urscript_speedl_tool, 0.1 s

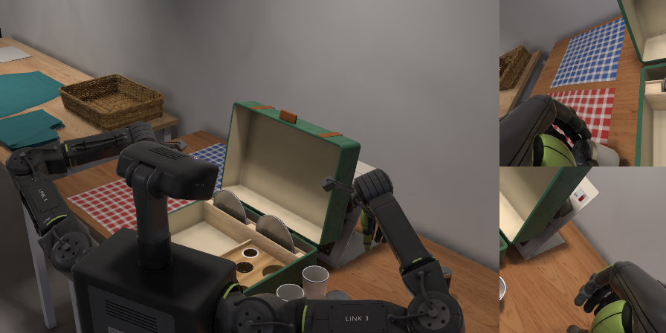R 286 780 1141, -1 100 0, 46 0 89, 23, tips 15 28 124, 21 66 125, 4 66 125, -13 66 122, -28 68 109. L -250 849 1531, -1 100 0, -15 0 -99, 25, tips 15 -27 124, 21 -65 125, 4 -67 125, -12 -60 122, -28 -62 109. Base. Camera 1021, 0 46 89, 100 -1 0

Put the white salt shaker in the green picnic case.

speedl(in_tool([0.000, 0.000, 0.000, 0.00, 0.00, 0.00]), a=5) # right
rq_move(194) # right
set_thumb([0.000, 0.000, 0.000]) # right
set_index([0.000, 0.000, 0.000]) # right
set_middle([0.000, 0.000, 0.000]) # right
set_ring([0.000, 0.000, 0.000]) # right
set_little([0.000, 0.000, 0.000]) # right
speedl(in_tool([0.169, 0.031, -0.115, -0.02, 0.01, -0.77]), a=5) # left
rq_move(229) # left
set_thumb([0.000, 0.000, 0.000]) # left
set_index([0.000, 0.000, 0.000]) # left
set_middle([0.000, 0.000, 0.000]) # left
set_ring([0.000, 0.000, 0.000]) # left
set_little([0.000, 0.000, 0.000]) # left
set_base([0.000, 0.000, 0.00])
